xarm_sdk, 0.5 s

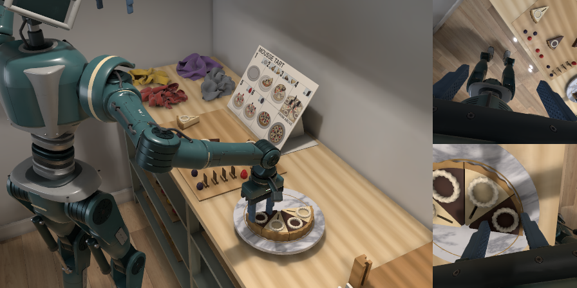R 85 -652 88, -1 0 -100, -84 54 1, 50. L 352 -18 520, 0 0 -100, 0 -100 0, 110. Base. Camera -751 -914 928, 74 36 -57, 43 -90 0
right.set_servo_cartesian([85.0, -651.5, 88.1, 179.6, -0.3, -122.8])
right.set_gripper_position(388)
left.set_servo_cartesian([351.7, -18.5, 519.8, -180.0, 0.0, 0.0])
left.set_gripper_position(850)
base.move(0.0, 0.0, 0.0)

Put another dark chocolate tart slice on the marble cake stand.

right.set_servo_cartesian([160.0, -616.3, 122.2, 179.7, -0.3, -122.4])
left.set_servo_cartesian([351.7, -18.3, 519.8, -180.0, 0.0, 0.0])
